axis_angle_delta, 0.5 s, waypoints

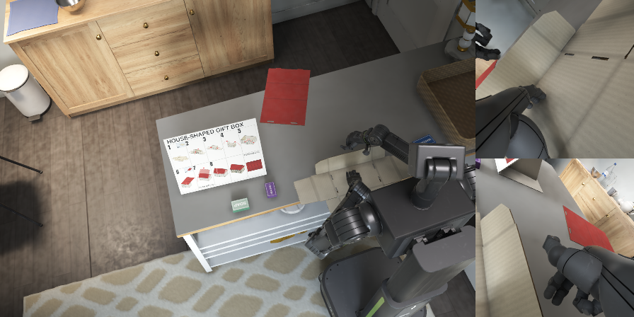R 537 -68 830, -1 0 -100, 84 55 -1, 0, tips 53 73 62, 17 37 99, 4 37 98, -7 27 58, -14 30 52. L 380 -24 739, -1 1 -100, -93 38 1, 81, tips 13 31 89, 18 -109 91, 3 -111 90, -11 -111 88, -26 -105 70. Base. Camera -323 552 2518, 51 -6 -86, -30 -95 -12

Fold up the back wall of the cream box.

right position: -1.6 -0.6 2.9; rotation: -0.04 0.03 1.00 12.6; thumb: 0.0 0.0 0.0; index: 0.0 -0.2 -0.1; middle: 0.0 0.1 -0.1; ring: 0.0 0.1 -0.1; little: 0.0 -0.1 0.1
left position: -0.4 0.1 2.0; rotation: 0.36 0.93 -0.07 2.6; thumb: -0.1 0.0 0.0; index: 0.0 -0.1 -0.1; middle: 0.1 1.2 0.6; ring: 0.0 0.0 -0.1; little: 0.0 0.0 -0.1
base: 0.0 0.0 0.0
